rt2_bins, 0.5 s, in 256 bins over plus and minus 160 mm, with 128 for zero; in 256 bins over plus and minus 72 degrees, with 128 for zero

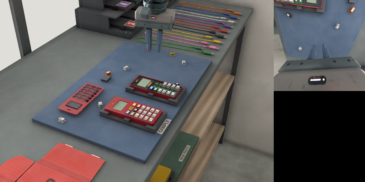R 612 -79 69, 0 0 -100, 99 12 0, 19. Camera 301 816 556, 31 -76 -57, -92 -38 0

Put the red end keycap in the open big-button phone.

0 160 74 115 128 127 50 210
